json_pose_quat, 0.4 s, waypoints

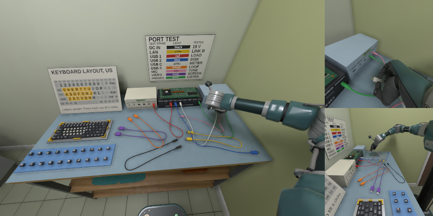R 599 -363 71, 41 6 -91, 14 -99 -1, 1, tips 17 34 106, 19 57 109, 6 44 65, -10 42 58, -22 42 52. Base. Head -4 45. Camera 134 -11 567, 70 -5 -71, -7 -100 0
{"arm": {"position": [0.599, -0.363, 0.071], "rotation": [0.018, -0.975, -0.069, -0.210], "gripper": 0.001, "thumb": [0.017, 0.034, 0.106], "index": [0.019, 0.057, 0.109], "middle": [0.006, 0.044, 0.065], "ring": [-0.010, 0.042, 0.058], "little": [-0.022, 0.042, 0.052]}, "base": [0.000, 0.000, 0.000], "head": [-0.070, 0.786]}

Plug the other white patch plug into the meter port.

{"arm": {"position": [0.627, -0.396, 0.052], "rotation": [0.001, -0.978, -0.002, -0.209], "gripper": 0.000, "thumb": [0.018, 0.040, 0.103], "index": [0.020, 0.050, 0.105], "middle": [0.006, 0.045, 0.063], "ring": [-0.010, 0.043, 0.057], "little": [-0.022, 0.042, 0.051]}}
